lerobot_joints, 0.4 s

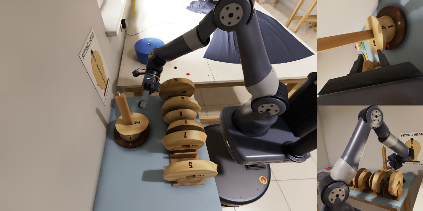R joints 27 43 84 63 77 -46, 553 -38 113, 31 81 -49, -2 -51 -86, 43. Torso joints 371. Base. Camera 489 367 627, 0 -62 -79, -100 4 -3
{"j1.pos": 27.4, "j2.pos": 43.2, "j3.pos": 84.3, "j4.pos": 62.6, "j5.pos": 77.0, "j6.pos": -45.6, "grip.pos": 39, "t1.pos": 370.7, "forward.pos": 0.0, "left.pos": 0.0, "turn_left.pos": 0.0}

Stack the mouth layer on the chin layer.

{"j1.pos": 21.5, "j2.pos": 26.9, "j3.pos": 97.0, "j4.pos": 54.7, "j5.pos": 61.5, "j6.pos": -43.3, "grip.pos": 36, "t1.pos": 370.6, "forward.pos": 0.0, "left.pos": 0.0, "turn_left.pos": 0.0}
